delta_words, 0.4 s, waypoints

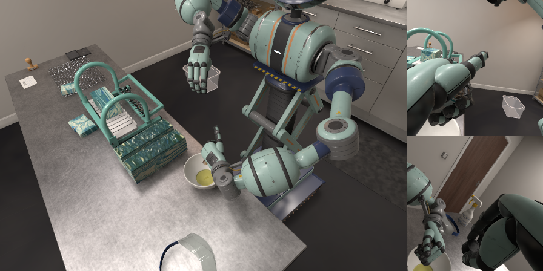R -38 470 653, -6 91 -42, -17 -42 -89, 16, tips 16 28 125, 21 60 126, 4 57 126, -12 52 122. L 11 666 573, 29 60 75, 75 35 -57, 0, tips 69 -94 80, 22 -33 68, 5 -32 67, -12 -30 62. Camera 775, -5 73 69, 100 7 0

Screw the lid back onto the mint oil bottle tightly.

R right 0 close 15t500515496i500490496m500496499r500500500 L right 0t496498499i501497493m500496493r500498495
